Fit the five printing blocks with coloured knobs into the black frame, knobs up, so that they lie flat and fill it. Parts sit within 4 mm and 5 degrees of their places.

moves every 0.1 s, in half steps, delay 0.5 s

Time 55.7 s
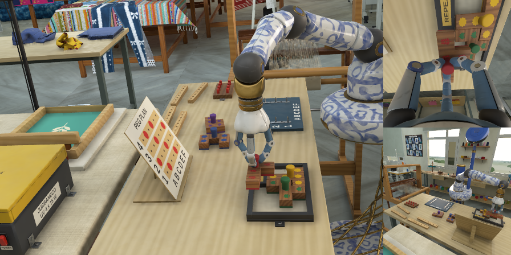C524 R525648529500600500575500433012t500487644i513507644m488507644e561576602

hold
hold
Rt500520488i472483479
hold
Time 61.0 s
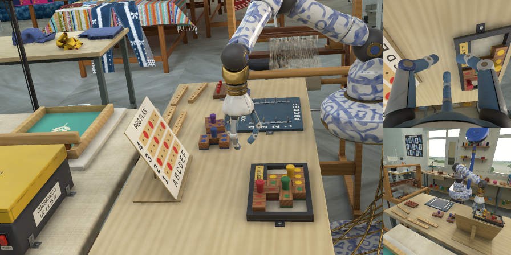C524 R517651574500600500560500420040t500472646i525514646m476514646e561563641

R476498622502518500500
R474500624502518500500e521504555
R474500622502518500500e517510556
R475502620500518500500
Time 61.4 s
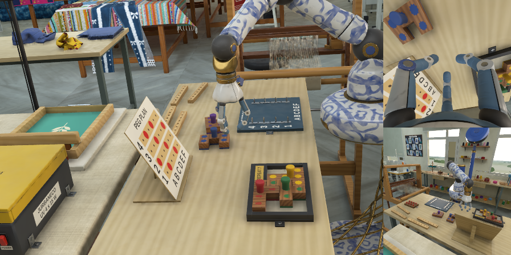C524 R511651600500600500548500412040t500472646i525514646m476514646e567560656

R477508615500516500500
R479516607502512500500
R483524578502508502500
R489528546
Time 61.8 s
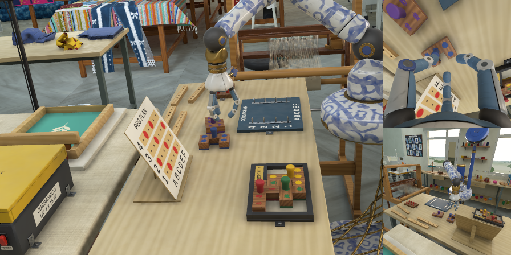C524 R506651623500600500538500407040t500472646i525514646m476514646e570560665

R495518521
hold
hold
hold
